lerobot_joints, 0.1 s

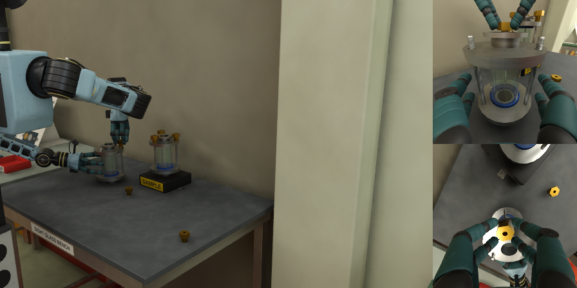R joints 66 13 -72 76 -116 96 29, 511 -30 175, 0 -1 -100, -88 -47 0, 21, tips 18 -18 131, 19 19 131, -19 19 131, -19 -19 131. L joints 17 42 -66 92 -143 -17 -92, 459 35 76, 62 -77 -17, -78 -63 0, 108, tips 19 62 131, 19 -62 131, -19 -62 131, -19 62 131. Torso joints 840. Base. Camera -738 -1191 617, 84 48 -27, 50 -87 0
{"right_j1.pos": 66.4, "right_j2.pos": 13.1, "right_j3.pos": -71.7, "right_j4.pos": 75.9, "right_j5.pos": -115.8, "right_j6.pos": 96.0, "right_j7.pos": 29.5, "right_grip.pos": 19, "right_thumb_x.pos": 18.5, "right_thumb_y.pos": -18.5, "right_thumb_z.pos": 130.8, "right_index_x.pos": 18.6, "right_index_y.pos": 18.9, "right_index_z.pos": 130.8, "right_middle_x.pos": -18.6, "right_middle_y.pos": 18.6, "right_middle_z.pos": 130.8, "right_ring_x.pos": -18.6, "right_ring_y.pos": -19.1, "right_ring_z.pos": 130.9, "left_j1.pos": 16.6, "left_j2.pos": 41.9, "left_j3.pos": -65.9, "left_j4.pos": 92.0, "left_j5.pos": -142.6, "left_j6.pos": -16.5, "left_j7.pos": -91.7, "left_grip.pos": 96, "left_thumb_x.pos": 18.5, "left_thumb_y.pos": 61.8, "left_thumb_z.pos": 131.2, "left_index_x.pos": 18.6, "left_index_y.pos": -62.0, "left_index_z.pos": 131.3, "left_middle_x.pos": -18.6, "left_middle_y.pos": -62.1, "left_middle_z.pos": 131.5, "left_ring_x.pos": -18.6, "left_ring_y.pos": 62.1, "left_ring_z.pos": 131.3, "t1.pos": 840.5, "forward.pos": 0.0, "left.pos": 0.0, "turn_left.pos": 0.0}

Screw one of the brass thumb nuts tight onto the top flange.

{"right_j1.pos": 69.1, "right_j2.pos": 14.0, "right_j3.pos": -75.5, "right_j4.pos": 76.2, "right_j5.pos": -112.3, "right_j6.pos": 93.7, "right_j7.pos": -6.9, "right_grip.pos": 19, "right_thumb_x.pos": 18.6, "right_thumb_y.pos": -19.1, "right_thumb_z.pos": 130.8, "right_index_x.pos": 18.6, "right_index_y.pos": 19.1, "right_index_z.pos": 130.5, "right_middle_x.pos": -18.6, "right_middle_y.pos": 18.9, "right_middle_z.pos": 130.6, "right_ring_x.pos": -18.6, "right_ring_y.pos": -19.7, "right_ring_z.pos": 131.0, "left_j1.pos": 17.9, "left_j2.pos": 39.3, "left_j3.pos": -66.3, "left_j4.pos": 89.9, "left_j5.pos": -142.3, "left_j6.pos": -15.5, "left_j7.pos": -92.1, "left_grip.pos": 96, "left_thumb_x.pos": 18.5, "left_thumb_y.pos": 61.7, "left_thumb_z.pos": 131.1, "left_index_x.pos": 18.6, "left_index_y.pos": -61.9, "left_index_z.pos": 130.6, "left_middle_x.pos": -18.6, "left_middle_y.pos": -61.9, "left_middle_z.pos": 130.7, "left_ring_x.pos": -18.6, "left_ring_y.pos": 62.0, "left_ring_z.pos": 131.3, "t1.pos": 840.7, "forward.pos": -0.1, "left.pos": 0.0, "turn_left.pos": 0.0}
